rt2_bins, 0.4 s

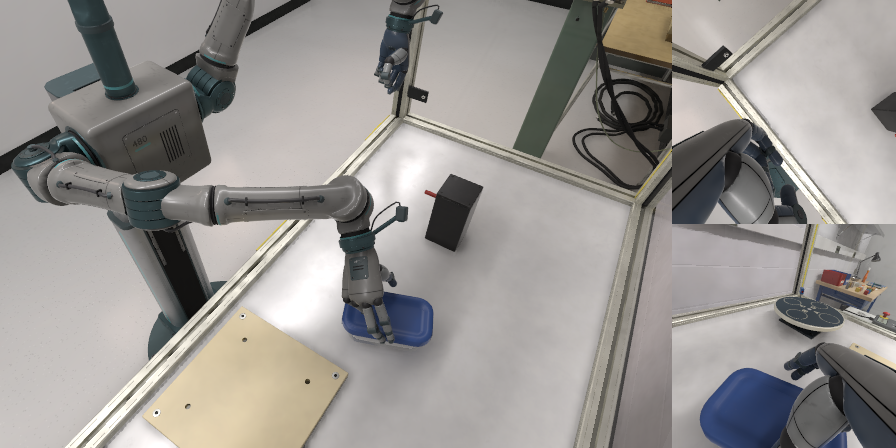R 750 23 1020, 40 21 -89, 48 -88 1, 93, tips 17 -16 119, 24 105 119, 5 102 123, -7 28 64, -16 31 56. L 451 430 1176, 12 -81 -57, 6 -57 82, 10, tips 18 -27 104, 18 -68 105, 6 -36 86, -9 -31 79, -18 -32 70. Camera 913 -362 1715, -40 53 -75, 78 62 2

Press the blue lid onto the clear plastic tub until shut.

0 128 130 134 121 127 124 0 128 128 128 128 128 128 128 128 128 128 128 128 128 128 128 128 128 128 128 128 128 226 128 128 128 128 128 128 128 128 128 128 128 128 128 128 128
